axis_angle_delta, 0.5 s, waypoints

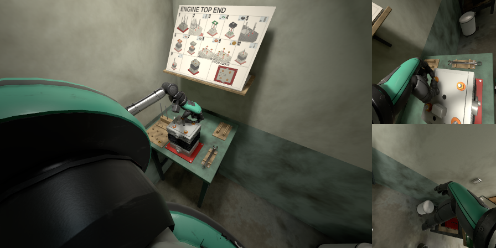R 378 -440 493, 0 0 -100, 100 0 0, 96, tips 15 -12 123, 21 106 124, 4 106 125, -13 107 122, -28 104 102. L 421 341 186, 0 1 -100, -76 65 1, 2, tips 17 -34 106, 18 -58 108, 7 -44 63, -10 -41 57, -22 -41 52. Base. Head 43 45. Camera 64 55 641, 51 48 -71, 68 -73 -1

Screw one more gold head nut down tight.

right position: 0.0 0.0 0.0
left position: 0.1 -0.2 0.0; rotation: -0.01 -0.01 -1.00 35.0; gripper: 0.1; thumb: 0.1 -0.4 -0.2; index: 0.1 0.7 -0.4; middle: 0.0 0.0 0.0; ring: 0.0 -0.2 -0.1; little: 0.0 -0.1 -0.1
base: 0.0 0.0 0.0
